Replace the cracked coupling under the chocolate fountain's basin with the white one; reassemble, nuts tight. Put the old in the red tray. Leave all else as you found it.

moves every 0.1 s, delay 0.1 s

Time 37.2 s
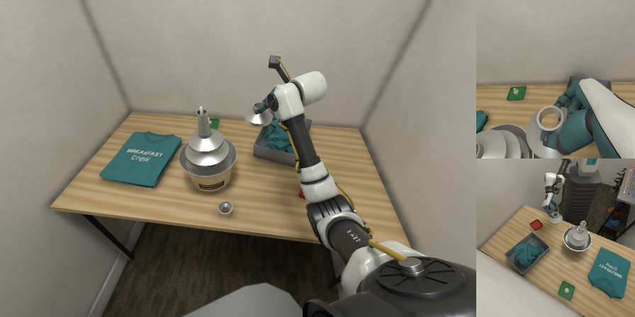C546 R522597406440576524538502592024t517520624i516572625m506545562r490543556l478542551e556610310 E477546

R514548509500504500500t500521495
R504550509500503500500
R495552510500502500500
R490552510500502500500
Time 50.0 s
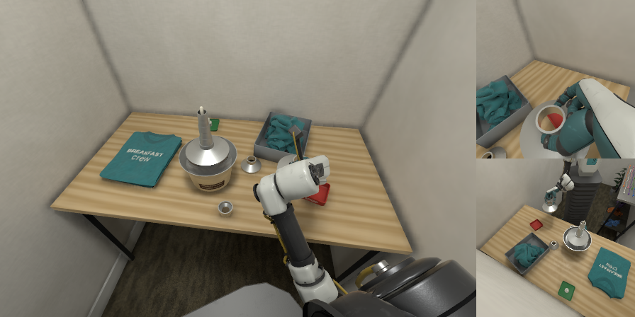C546 R555619359488570570599501516029t515517624i515575625m506546563r490543556l478542551e561632259 E477546

R541536488499514500500
R541536488499514500500
R541535489500514500500
R541535489500514500500
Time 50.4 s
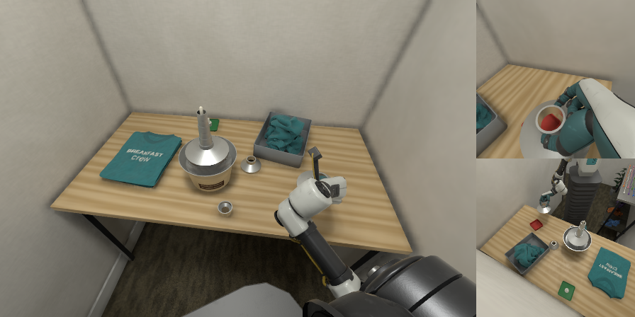C546 R570633355500570571600501499029t515517624i515575625m506546563r490543556l478542551e577627254 E477546

R541535489500514500500
R541536489500514500500
R541536489500514500500
R538535490500513500500
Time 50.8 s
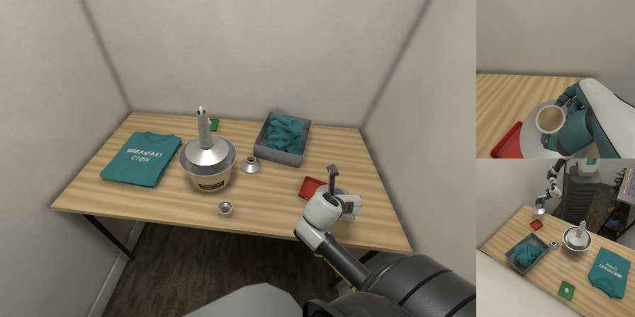C546 R588648350513570570598501480029t515517624i515575625m506546563r490543556l478542551e590618251 E477546

R534535491499511500500
R525534494499508500500
R515533496500505500500
R506528498500503500500
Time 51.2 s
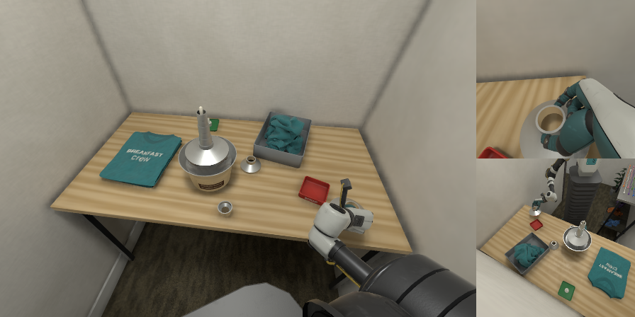C546 R604664347524571567593501464029t515517624i515575625m506546563r490543556l478542551e591618250 E477546

R501523499
R498516500
R498509500
R499504500t501511498i501489498
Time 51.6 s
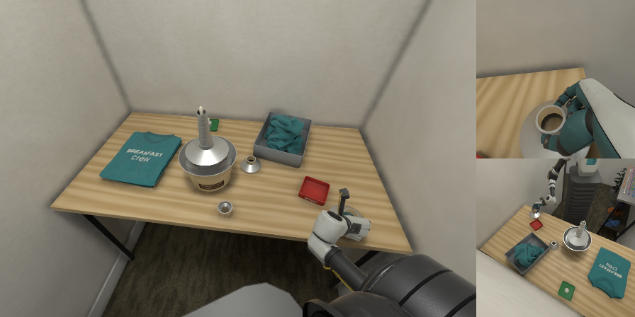C546 R605674346526570566593501463029t515517624i515575625m506546563r490543556l478542551e586621250 E477546

Rt501500500i500499500
Rt500498500i500502500
Rt500496500i500504500
Rt500492500i500509500m500499503r500499502l500499501
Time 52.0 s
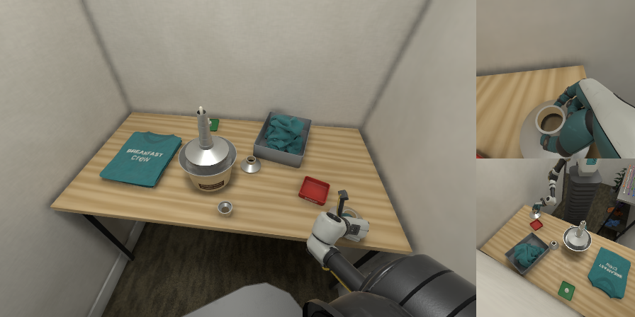C546 R605674346526570566593502463032t515514624i515577625m506546563r490543556l478542551e586621250 E477546

Ri500509500m500499506r500497503l501497503
Rt500496500i500505500r500498506l500499504
Rm500500506r500499504l500499503
Rm500500505r500500503l501499506
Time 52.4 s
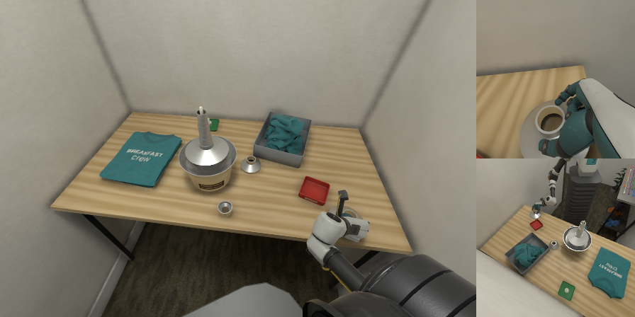C546 R605674346525571566593502463042t515508624i515585625m506544569r490540561l478540554e586621250 E477546

Rm500499505r500500502
Rr500500502
Rr500500502
Rm500500501r500500502
Rr500500502
Rr500500502
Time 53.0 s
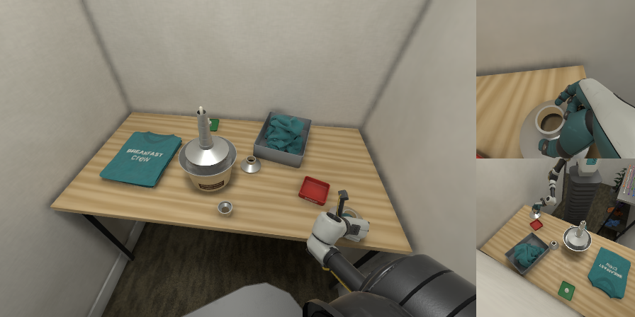C546 R605674346525571566593502463042t515508624i515585625m506543574r490540565l479539559e586621250 E477546

R499499502
hold
R499499502
hold
hold
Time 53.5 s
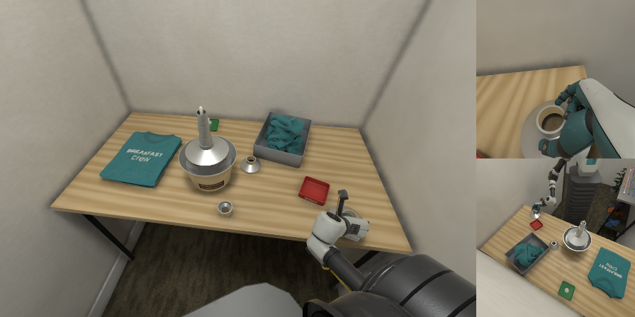C546 R605675347525571566593502463042t515508624i515585625m506544574r490540566l479539559e586621250 E477546

hold
R497494496
R495489491
R491481485
R487475483500498500500
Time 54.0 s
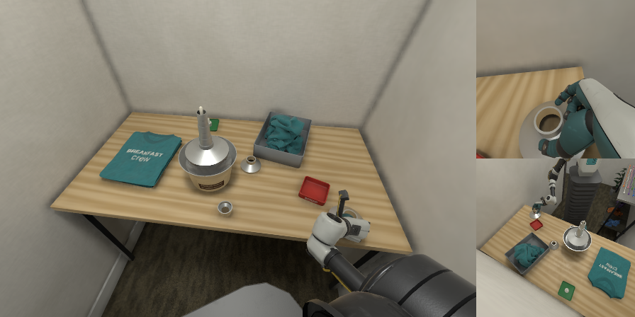C546 R604672344526571566593502463042t515508624i515585625m506544574r490540566l479539559e587620249 E477546

R479473488500494500500
R472476497500490500500t500494500i500506500
R463479510501486500500i500507500
R458481520501483500500
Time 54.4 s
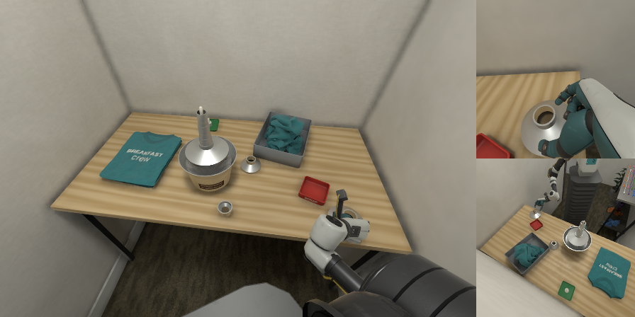C546 R595662341519571568596502472046t515505624i515588625m506544574r490540566l479539559e589618243 E477546

R455482525501481500500i500502500
R455483525501481500500
R456483525501481500500
R456483525501480500500
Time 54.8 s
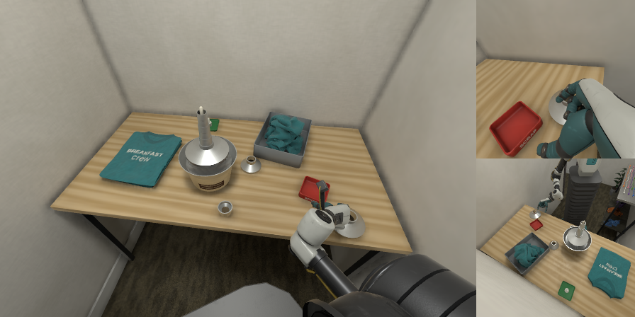C546 R577656350501570572600502497051t515502624i515592625m506544574r490540566l479539559e581623243 E477546

R456483525501480500500
R456483525501481500500
R455483525501481500500
R455483525501480500500
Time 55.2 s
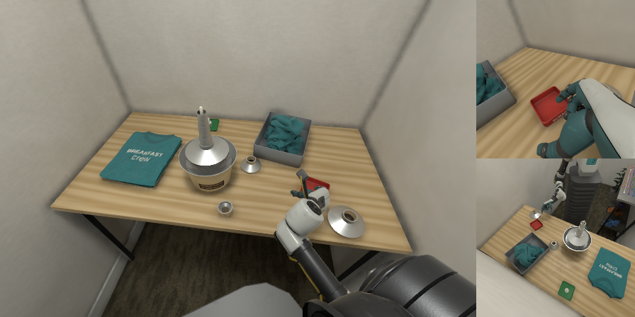C546 R556648362479569569596502527051t515502624i515592625m506544574r490540566l479539559e568630247 E477546

R456483525501480500500
R456483526501480501500
R455483526500480501500
R455483526500480500500
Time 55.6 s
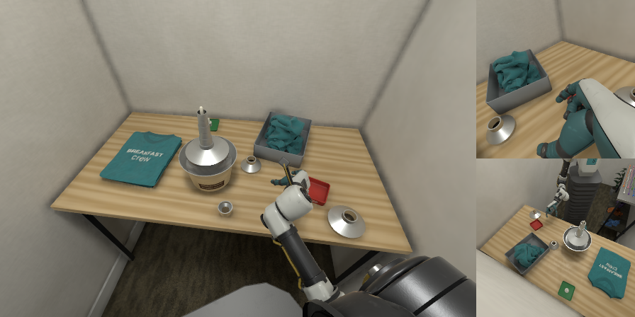C546 R540643370463568563587502549051t515502624i515592625m506544574r490540566l479539559e560633253 E477546

R455482526501481500500
R455483526501481500500
R455483525501481500500
R456483525501480500500
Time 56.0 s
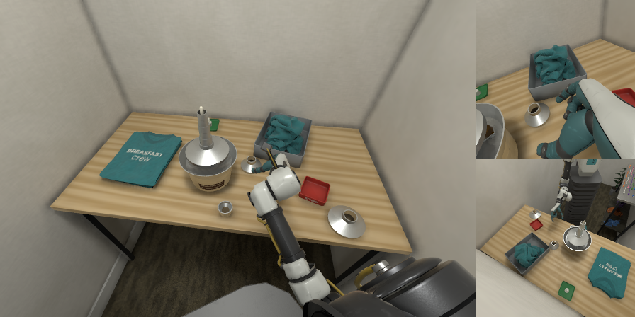C546 R520635382446568550568501573051t515502624i515592625m506544574r490540566l479539559e546634267 E477546

R455482526501480500500
R455482526500480500500
R455482526500481500500
R455483525501481500500
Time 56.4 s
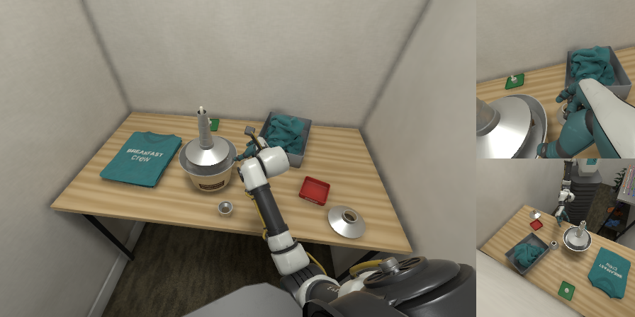C546 R503630390435568535549501587051t515502624i515592625m506544574r490540566l479539559e539631277 E477546

R458484524501482500500
R462485522501483500500
R471488516500487500500
R480491510500492500500
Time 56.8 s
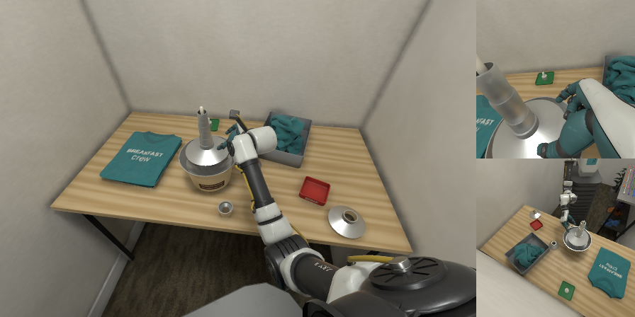C546 R486624400428567518524500597051t515502624i515592625m506544574r490540566l479539559e530623294 E477546

R490495504500496500500
hold
hold
hold
hold
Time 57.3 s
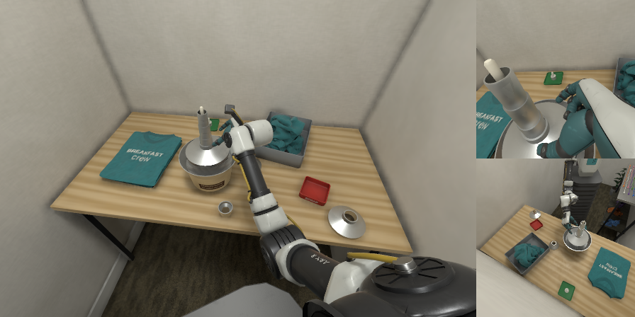C546 R483623401428567515521500598051t515502624i515592625m506544574r490540566l479539559e528622296 E477546

hold
hold
R500498497
hold
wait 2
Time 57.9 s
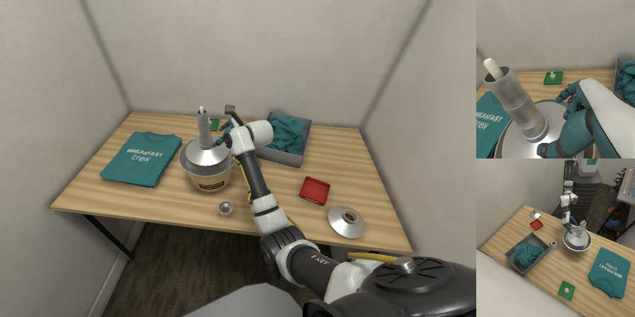C546 R483623401428567515521500598051t515502624i515592625m506544574r490540566l479539559e529622296 E477546

R495502499
R490506499
R484512500
R481515501
R480516501
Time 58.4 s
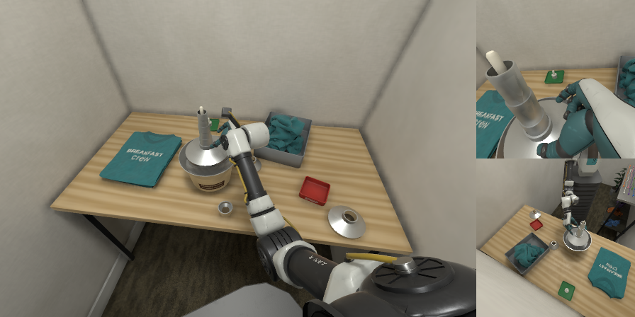C546 R480626401428567515521500598051t515502624i515592625m506544574r490540566l479539559e526622295 E477546

R483514502i500499500
R487509501t500506500i500493500m500500499
R492505500t500503500i500497500m500501500
R496501499t500509500i500492500m500500499r500500499
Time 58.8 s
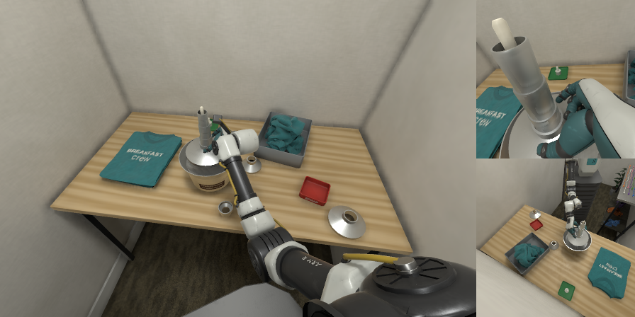C546 R473632402428567515521500598049t515503624i515590625m506544574r490540566l479539559e521621294 E477546

Rt500499500i500501500m500500501r500500501
Ri500502500
Rt500504500i500495500r500500501
Rt500511500i500488500
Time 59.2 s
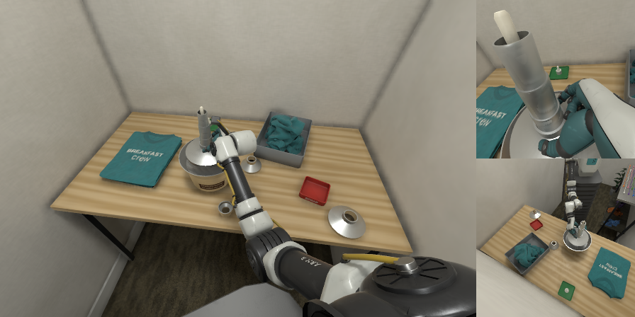C546 R472633402428567515521500598045t515506624i515588625m506544575r490540566l479539559e520621294 E477546

hold
Rt500501500i500499500m500500499r500500499
Rt501507499i501492499m500500498r500500498l500501499
Rt501515498i502484498m500500497r500500497l500500497
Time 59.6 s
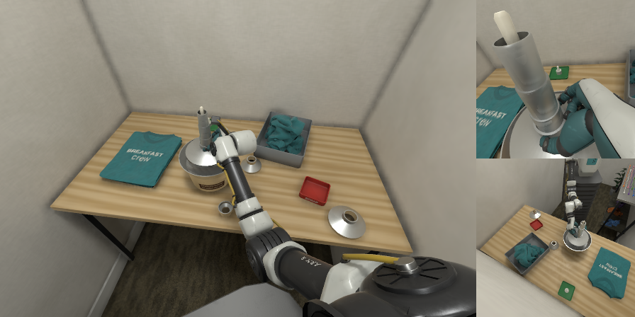C546 R472633402428567515521500598034t515513624i515580625m506544573r490540565l479539559e520621294 E477546

R499498499t501520497i502480497m500500497r500500497
R499493499t501522496i502477495m500500497r500500497l501500497
R499488499t501523496m500500497r500500497
R500485499t502523496m500500497r500500497l501501498
R500486498m500500497r500500497l500500498
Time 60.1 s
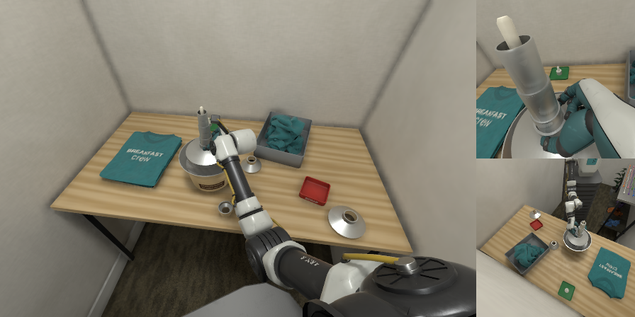C546 R472630402428567515521500598032t514514624i515578625m506544570r490540561l479539555e520620295 E477546

R500490498
Rm500500497r500501497l500500498
hold
R500497499m500500497l500501498
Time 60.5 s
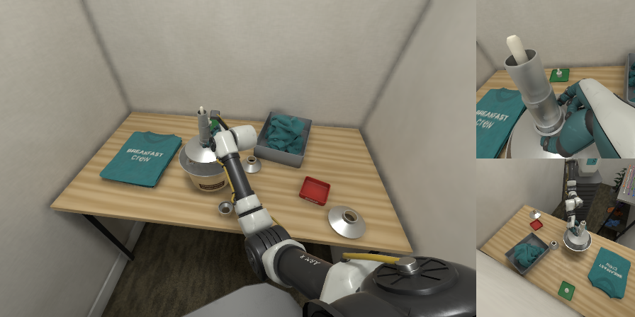C546 R473628402428567515521500598032t514514624i515578625m506544567r490540559l479539553e520620295 E477546

Rm500501497r499501498
R500493499
R499485499
R499472499t503523496r500502499l500501499
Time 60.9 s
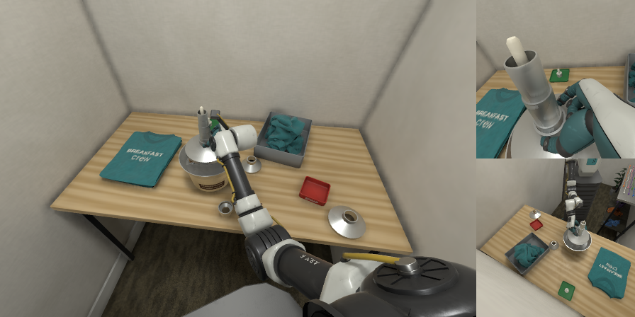C546 R473627402428567515521500598033t514514624i515578625m506545563r490542556l479540551e519620296 E477546

R499458498
R500446498
R500441498
R499439499
